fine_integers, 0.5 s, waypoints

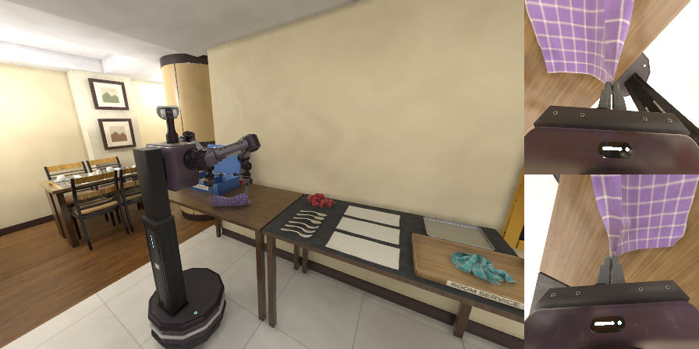R 447 -238 127, -11 -3 -99, 80 59 -10, 3. L 295 -24 127, -6 -9 -99, -80 -58 10, 3. Base. Camera -658 -1126 656, 80 54 -26, 55 -83 -3
44728,-23755,12652,-13896,-27242,1137,262,29488,-2370,12662,27047,-13745,-245,276,0,0,0

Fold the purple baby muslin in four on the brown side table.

44784,-23667,12632,-13889,-27231,1173,424,29504,-2402,12714,27022,-13743,-262,520,-6,51,3
